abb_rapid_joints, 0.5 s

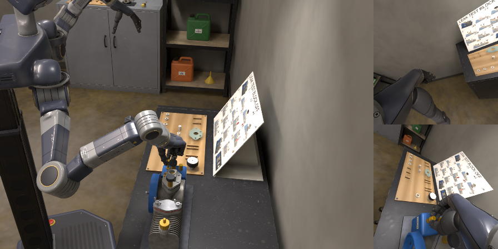R joints 87 66 -60 93 90 -89 -38, 421 -413 143, 1 1 -100, 80 60 1, 5, tips 15 36 125, 24 57 125, 6 56 125, -10 43 56, -22 42 51. L joints 71 101 -42 103 91 -103 35, 422 298 359, 0 0 -100, -100 0 0, 96, tips 15 12 123, 21 -106 124, 4 -106 125, -13 -107 122, -28 -104 102. Torso joints 618. Base. Camera 155 -1294 887, 29 79 -55, 95 -32 4
T_ROB_R: MoveAbsJ [87.5,65.9,-60.3,93.4,89.5,-89.2,-37.6], vmax, fine, tool0;
T_ROB_R: g_MoveTo 5.4;
T_ROB_R: Set_thumb [15.4,35.8,124.6];
T_ROB_R: Set_index [24.0,56.7,125.3];
T_ROB_R: Set_middle [6.2,55.7,125.4];
T_ROB_R: Set_ring [-9.9,42.6,55.9];
T_ROB_R: Set_little [-22.1,41.5,50.9];
T_ROB_L: MoveAbsJ [71.0,101.4,-42.4,102.7,90.9,-103.1,34.5], vmax, fine, tool0;
T_ROB_L: g_MoveTo 96.0;
T_ROB_L: Set_thumb [15.1,12.0,123.1];
T_ROB_L: Set_index [21.1,-105.7,124.2];
T_ROB_L: Set_middle [4.0,-106.2,125.3];
T_ROB_L: Set_ring [-12.5,-106.9,121.5];
T_ROB_L: Set_little [-28.1,-104.4,102.2];
Set_torso [618.4];
Set_base [0.0,0.0,0.0];

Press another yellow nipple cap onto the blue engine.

T_ROB_R: MoveAbsJ [87.6,65.5,-60.7,93.9,88.6,-88.8,-37.9], vmax, fine, tool0;
T_ROB_R: g_MoveTo 0.0;
T_ROB_R: Set_thumb [14.5,47.0,121.2];
T_ROB_R: Set_index [22.7,53.0,123.6];
T_ROB_R: Set_middle [5.8,48.6,122.2];
T_ROB_R: Set_ring [-10.0,42.8,55.7];
T_ROB_R: Set_little [-21.8,41.5,50.8];
